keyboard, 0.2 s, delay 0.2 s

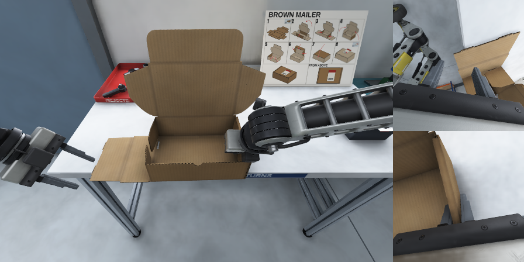R 123 395 314, -1 89 46, 100 2 -1, 10. L -284 372 230, 54 84 12, 35 -35 87, 59. Base. Head 0 45. Camera 1220, 0 71 71, 100 0 0

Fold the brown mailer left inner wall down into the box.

R> x1 L> a15 f11 s11 i3 e2 l2
